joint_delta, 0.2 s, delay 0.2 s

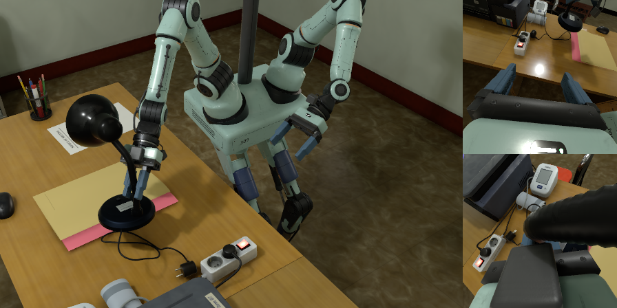R joints -23 2 -77 116 -18 -10 13, 260 -624 198, 51 -60 -61, -77 -64 -1, 22. L joints -23 30 4 114 80 30 44, 324 -173 190, 9 -88 -47, -99 -10 0, 93. Torso joints 278. Camera 1311 -986 1105, -68 43 -59, 55 83 -3

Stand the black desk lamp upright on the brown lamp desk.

R530314620589594529166490 L495499493497496504507500 T498
